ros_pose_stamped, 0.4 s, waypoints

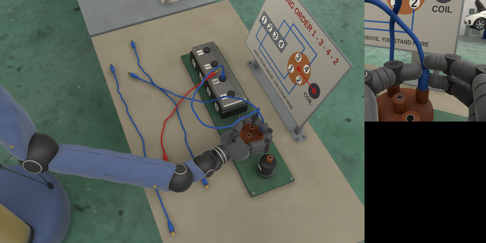R 80 -1173 147, 60 -80 0, -80 -60 0, 4, tips 0 -16 157, 15 7 158, -15 14 160. Base. Camera -581 -920 1251, 52 2 -85, 3 -100 -1
pose: {position: {x: 0.0799, y: -1.1729, z: 0.1465}, orientation: {x: 0.630, y: -0.318, z: 0.633, w: 0.318}}
gripper: {position: 0.0035}
thumb: {thumb_x: 0.0000, thumb_y: -0.0157, thumb_z: 0.1573}
index: {index_x: 0.0152, index_y: 0.0066, index_z: 0.1581}
middle: {middle_x: -0.0152, middle_y: 0.0140, middle_z: 0.1597}
base: {forward: 0.0000, left: 0.0000, turn_left: 0.000}

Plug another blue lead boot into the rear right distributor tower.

pose: {position: {x: 0.0793, y: -1.1728, z: 0.1347}, orientation: {x: 0.630, y: -0.318, z: 0.633, w: 0.317}}
gripper: {position: 0.0000}
thumb: {thumb_x: 0.0000, thumb_y: -0.0003, thumb_z: 0.1476}
index: {index_x: 0.0152, index_y: -0.0039, index_z: 0.1518}
middle: {middle_x: -0.0152, middle_y: -0.0014, middle_z: 0.1519}
base: {forward: 0.0000, left: 0.0001, turn_left: 0.000}
